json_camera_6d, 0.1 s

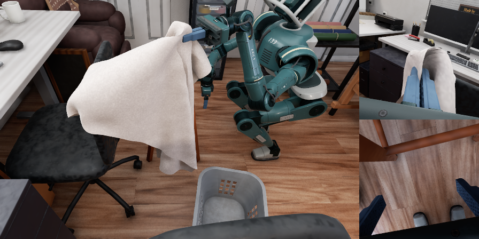R 150 -118 1410, -3 71 70, -2 -70 71, 110. L 15 -244 678, -89 35 -30, -46 -63 62, 2. Camera 1342, 3 -71 -70
{"right": {"position": [0.150, -0.118, 1.410], "rotation": [-0.999, -0.006, -0.034, -0.020, -0.701, 0.713], "gripper": 0.110}, "left": {"position": [0.015, -0.244, 0.678], "rotation": [-0.032, -0.687, -0.726, -0.461, -0.634, 0.621], "gripper": 0.002}}

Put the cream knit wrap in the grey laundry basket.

{"right": {"position": [0.150, -0.118, 1.410], "rotation": [-0.999, -0.006, -0.034, -0.020, -0.701, 0.713], "gripper": 0.110}, "left": {"position": [0.057, -0.213, 0.656], "rotation": [-0.027, -0.684, -0.729, -0.542, -0.603, 0.585], "gripper": 0.000}}
